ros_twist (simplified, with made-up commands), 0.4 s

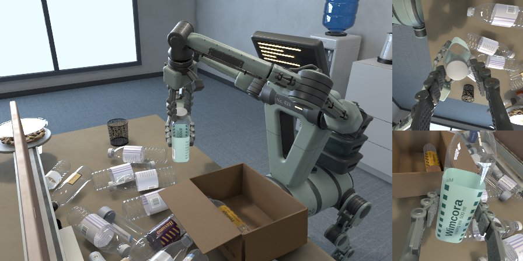R 562 -41 923, 37 78 -50, 91 -42 0, 57. L 583 3 1047, -14 -32 -94, 93 27 -24, 49. Camera 979 773 1388, -46 -78 -43, -86 50 0

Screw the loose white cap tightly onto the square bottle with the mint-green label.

right_twist: {linear: {x: 0.000, y: 0.000, z: 0.000}, angular: {x: 0.00, y: 0.00, z: 0.00}}
right_gripper: {position: 0.052}
left_twist: {linear: {x: -0.001, y: -0.001, z: 0.000}, angular: {x: 0.01, y: 0.01, z: 0.01}}
left_gripper: {position: 0.027}
